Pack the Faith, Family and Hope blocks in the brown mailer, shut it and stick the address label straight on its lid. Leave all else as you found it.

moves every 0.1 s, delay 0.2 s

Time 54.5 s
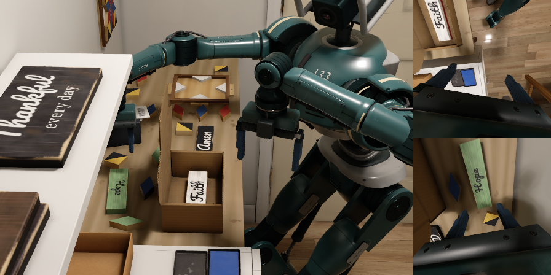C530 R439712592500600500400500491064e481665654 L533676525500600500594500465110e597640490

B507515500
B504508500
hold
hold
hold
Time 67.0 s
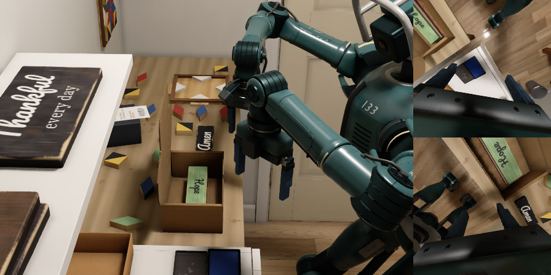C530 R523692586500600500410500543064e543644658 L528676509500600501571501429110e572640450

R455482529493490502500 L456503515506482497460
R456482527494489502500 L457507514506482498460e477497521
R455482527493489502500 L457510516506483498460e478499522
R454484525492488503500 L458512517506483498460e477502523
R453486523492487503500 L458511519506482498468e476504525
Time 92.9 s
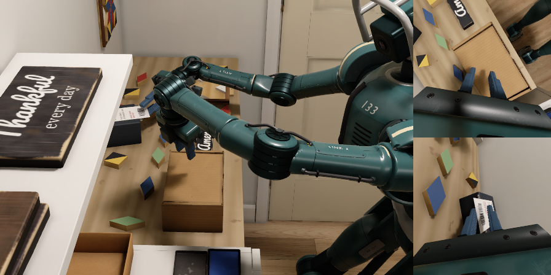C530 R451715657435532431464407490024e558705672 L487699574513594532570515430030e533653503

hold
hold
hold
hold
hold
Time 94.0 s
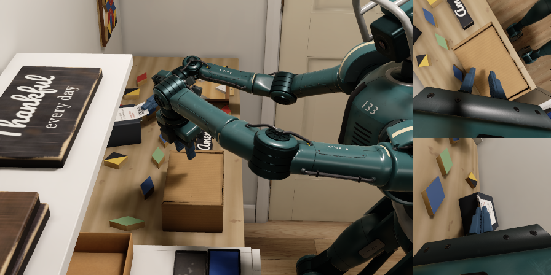C530 R451715657435532431465407490000e558704673 L487699574513594532570515430030e533653503

R500501499e503487512
Re503486511
Re502487509
Re501487508
Re501487507
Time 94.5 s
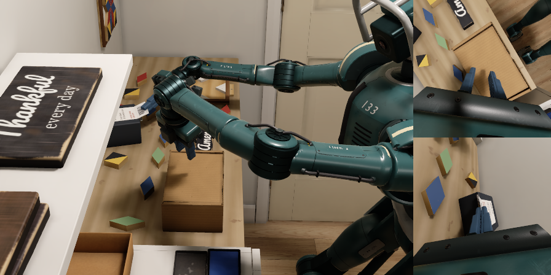C530 R451715658435532431465407490000e560697679 L487700574513594532570515430030e533653503

Re500486507
Re500486506
Re499486505
R500499498 L500500500499502501500
R499490498 L500500499497508503500
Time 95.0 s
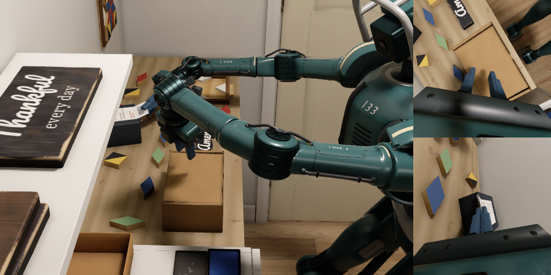C530 R451715658435532431465407490000e561690683 L487699574513594532570515430030e533653503

R498481498 L500499498495515505500
R498475499 L501498498494518506500
R498477500 L501499499494518506500e501492511
R497477499 L500499498494517506500
R499478498500501501500 L500498498494517505500
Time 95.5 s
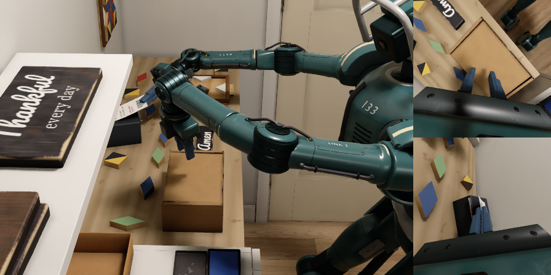C530 R451707657435532431464407490000e560686685 L487699573512597523552513416030e533652506

R504482495499505505500 L501498498494517505500
R512487489499509508500 L501498499494518506500
R525494478499509508500e537500525 L501498498494518506500
R534498468499507507500e539496523 L501498498495517506500
R537502463499505505500e534494518 L501498498495517506500
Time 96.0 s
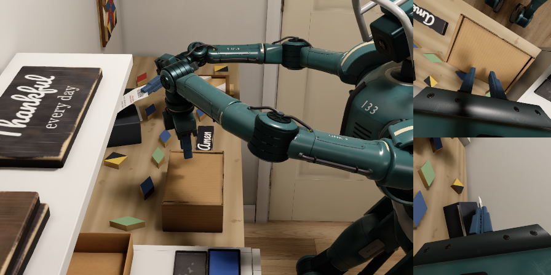C530 R455698652426525438472404494000e571683693 L487698572506600507518506402030e533648511

R537503462499504504500e526492513 L500497499495515505500
R535503461499503503500e517487509 L500498500497509503500
R532502462500502503500
R527501465500501502500
R523500468500501502500
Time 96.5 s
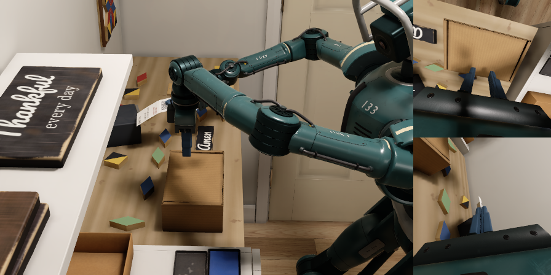C530 R474699633420519444479402497000e583676700 L488697572500600500497500400030e534646512

R522500468500501502500
R524501463500502502500
R525501458500502502500
R524500454500503502500
R521500453500503502500
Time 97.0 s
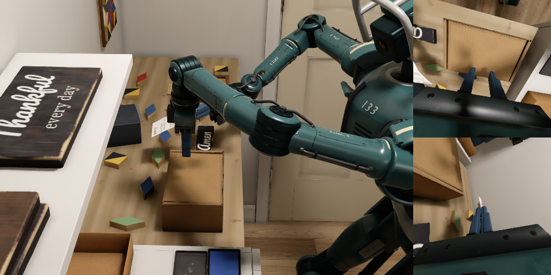C530 R487699614417515446483401499000e578667698 L488697572500600500498500400030e534646512

R519500452500503502500
R517500451500503503500
R515501451500503503500
R515502450499502502500
R515503450499502502500
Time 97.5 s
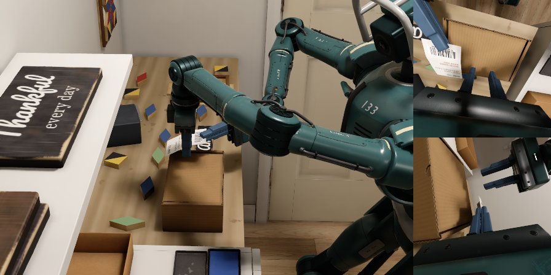C530 R497699591414511450487401499000e562667688 L488697572500600500498500400030e534646512

R513503456
R507502475
R502500493
hold
hold
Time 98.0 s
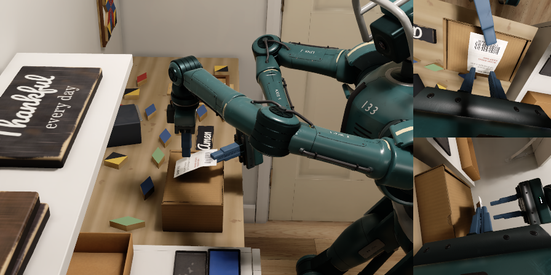C530 R503700571413509452490401500000e544672668 L488697572500600500498500400030e534646512

R500507499 L496512499
R500515499500499500500 L492523500
R499518499 L490528500500499500500
R499517500 L491526500
R500515500 L493524500
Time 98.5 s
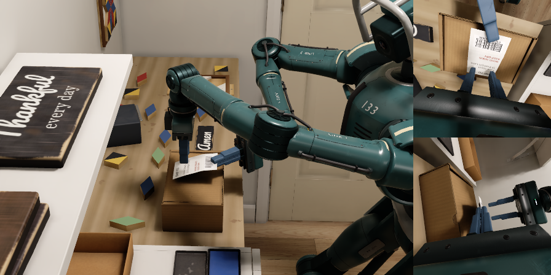C530 R503705570413509451489401500000e544675667 L485705572500600500498500400030e533650513

R501513500 L495521501
R500508500 L497516501
R499503500 L499511500
L499507499
R499499500 L500504500
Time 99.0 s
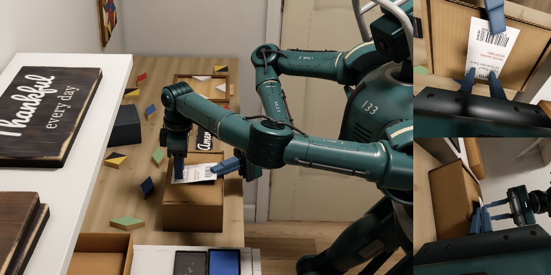C530 R503711570413509451490401500000e544679666 L483714572500600500498500400030e532655514

hold
hold
R499499500500500500513
R499497500
R500497500
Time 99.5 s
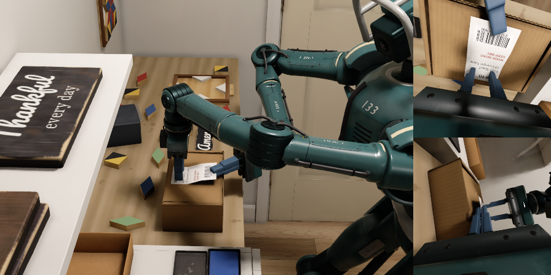C530 R503710570413509451490401500002e544678666 L483715572499600500498500400030e532656515

R500497500
R504498500
R509498501
R516499503
R517499507e503499505
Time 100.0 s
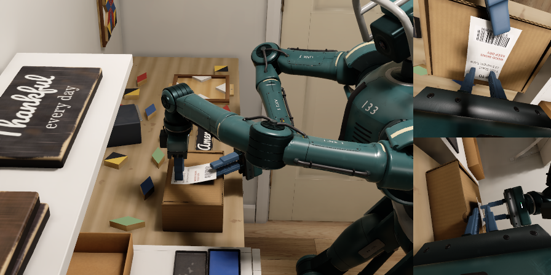C530 R504709570413509451490401500013e544678667 L483715572500600500498500400030e532656515

R512494520 L501498499
R506488535 L505493499
R500485543 L518492500
R497483543 L529496500
R493483542 L523505499e501494487
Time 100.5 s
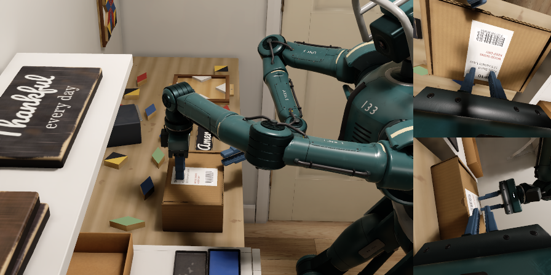C530 R510705581413509451489401500013e549675675 L484713572500600500499500400030e532655514

R492484539 L510511499
R495490525 L503509500
L501502500
R499500500 L502496500
R499500500 L506491500
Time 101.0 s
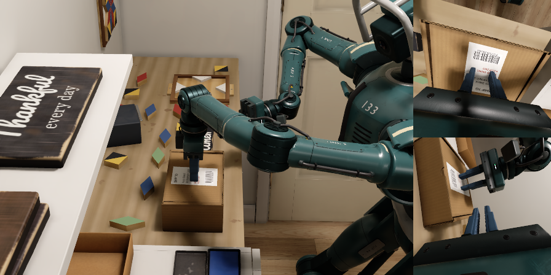C530 R507698599413509451489401500013e570667694 L492715572499600500498500400030e532653508

L518492499
L528498499
L523506499
L510510500
L503509500
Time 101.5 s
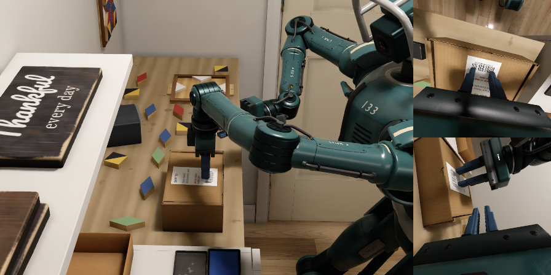C530 R507698599413509451489401500013e570667694 L500713571499600500498500400030e533651504

hold
hold
R500500500500500500527 L500491500
L500480500
L498468500
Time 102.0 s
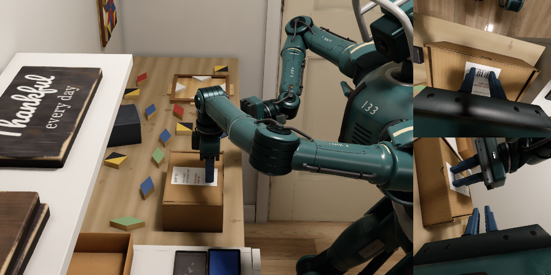C530 R507698599413509451489401500013e570667694 L502715571499600500498500400030e533651503

L496462500
L495459500
L495459501
L496459501
L496462500e506481509
